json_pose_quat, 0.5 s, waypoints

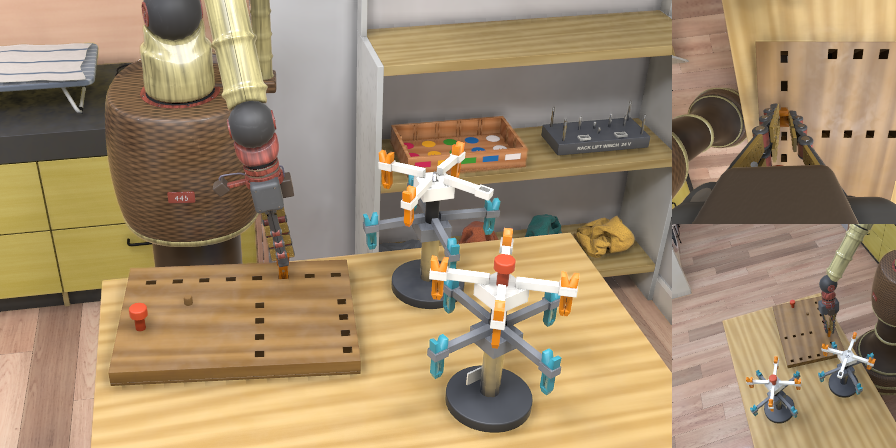R 547 228 85, -1 15 -99, 100 6 0, 14. Camera 1973 252 1059, -84 5 -54, 6 100 0
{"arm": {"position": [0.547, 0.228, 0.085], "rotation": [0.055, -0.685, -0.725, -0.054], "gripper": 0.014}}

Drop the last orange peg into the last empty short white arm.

{"arm": {"position": [0.550, 0.241, 0.189], "rotation": [0.052, -0.698, -0.712, -0.054], "gripper": 0.009}}
